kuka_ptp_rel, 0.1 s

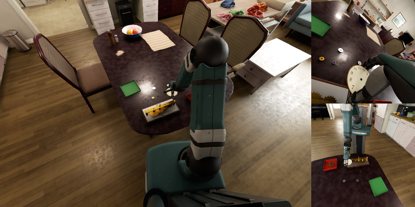R joints 2 39 121 -18 -1, 580 -2 127, 2 -1 -100, 100 -2 2, 82, tips 16 0 125, 24 97 126, 7 97 125. Torso joints 675. Base. Camera 10 168 863, 54 -4 -84, -8 -100 0

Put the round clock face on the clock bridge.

PTP_REL {A1 -1.82, A2 -2.30, A3 3.19, A4 -1.10, A5 -0.03}
GRIP(67.4)
